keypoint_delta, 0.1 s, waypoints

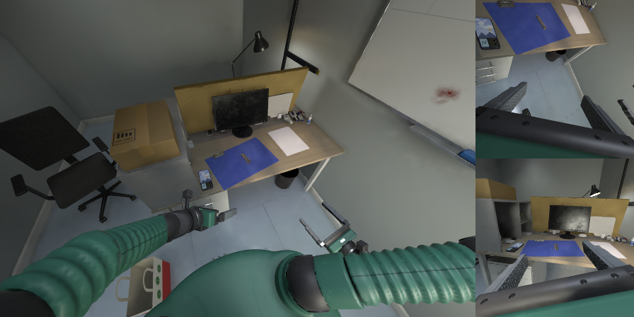R 321 663 253, -47 11 87, 84 -26 48, 110. L -68 628 255, 48 73 48, 88 -38 -29, 110. Base. Head -20 50. Camera 1680, 0 77 64, 100 0 0

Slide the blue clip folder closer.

R483522535504527492485492499 L499500499500500501501500501 B499500500 E500500
